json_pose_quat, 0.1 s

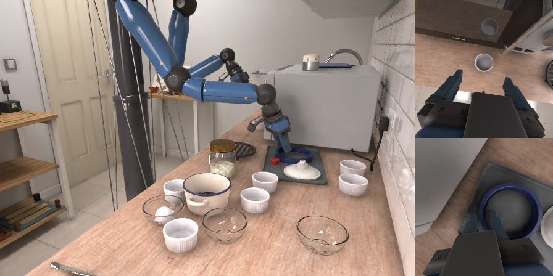R 646 -58 25, 29 28 -91, 70 -71 0, 30. L 405 235 150, 50 0 -86, 0 -100 0, 94. Base. Camera 833 -1075 391, -43 85 -31, 90 44 -2
{"right": {"position": [0.646, -0.058, 0.025], "rotation": [0.077, -0.905, -0.372, -0.193], "gripper": 0.030}, "left": {"position": [0.405, 0.235, 0.150], "rotation": [0.002, 0.966, -0.002, 0.260], "gripper": 0.094}, "base": [0.000, 0.000, 0.000]}

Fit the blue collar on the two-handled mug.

{"left": {"position": [0.404, 0.235, 0.150]}}
